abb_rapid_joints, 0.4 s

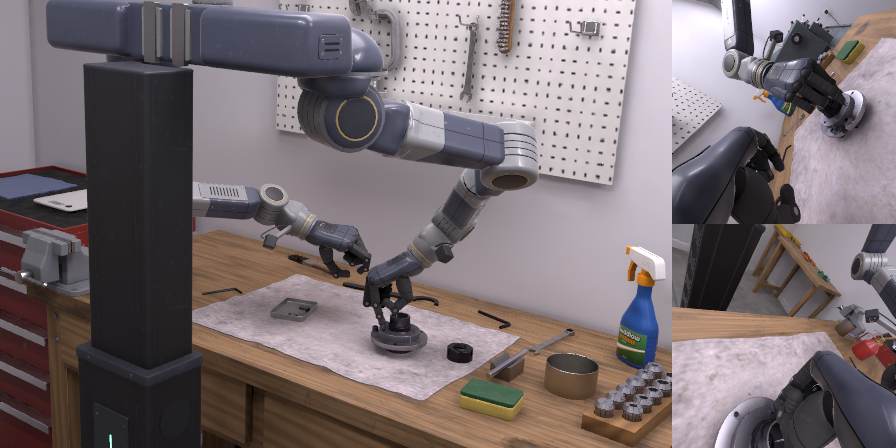R joints 28 74 -122 64 -44 62 67, 410 -91 65, -5 6 -100, -62 78 7, 0, tips 21 44 81, 18 46 124, 6 44 75, -10 40 66, -22 39 60. L joints 57 34 -90 81 91 -38 -87, 502 39 101, 40 -32 -86, -15 90 -40, 9, tips 18 -30 106, 18 -64 108, 6 -44 74, -10 -40 66, -21 -39 60. Torso joints 788. Base. Camera -932 -956 677, 78 57 -26, 60 -80 4
T_ROB_R: MoveAbsJ [27.7,74.1,-121.9,64.2,-44.0,62.3,67.3], vmax, fine, tool0;
T_ROB_R: g_MoveTo 0.0;
T_ROB_R: Set_thumb [21.4,44.4,80.6];
T_ROB_R: Set_index [17.5,46.2,123.6];
T_ROB_R: Set_middle [5.7,44.0,74.6];
T_ROB_R: Set_ring [-10.0,39.9,66.0];
T_ROB_R: Set_little [-22.4,39.0,59.8];
T_ROB_L: MoveAbsJ [56.7,34.5,-90.0,81.1,90.6,-38.1,-86.9], vmax, fine, tool0;
T_ROB_L: g_MoveTo 8.6;
T_ROB_L: Set_thumb [18.1,-30.1,106.1];
T_ROB_L: Set_index [17.8,-63.7,107.6];
T_ROB_L: Set_middle [6.2,-43.8,74.4];
T_ROB_L: Set_ring [-9.9,-39.9,65.9];
T_ROB_L: Set_little [-21.0,-38.9,59.7];
Set_torso [788.0];
Set_base [0.0,0.0,0.0];

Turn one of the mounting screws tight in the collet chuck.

T_ROB_R: MoveAbsJ [41.3,78.0,-133.7,86.4,-39.3,17.6,98.2], vmax, fine, tool0;
T_ROB_R: Set_thumb [21.2,44.8,81.0];
T_ROB_R: Set_index [17.4,49.4,124.9];
T_ROB_R: Set_middle [5.7,44.0,74.5];
T_ROB_R: Set_ring [-10.0,39.9,65.9];
T_ROB_R: Set_little [-22.4,39.0,59.7];
T_ROB_L: MoveAbsJ [56.4,34.6,-89.8,80.8,90.8,-38.1,-87.0], vmax, fine, tool0;
T_ROB_L: g_MoveTo 8.5;
T_ROB_L: Set_thumb [18.2,-30.9,106.1];
T_ROB_L: Set_index [17.8,-63.5,107.5];
T_ROB_L: Set_middle [6.2,-43.1,73.7];
T_ROB_L: Set_ring [-10.0,-40.2,65.1];
T_ROB_L: Set_little [-20.7,-38.8,59.8];
Set_base [0.1,0.0,0.0];
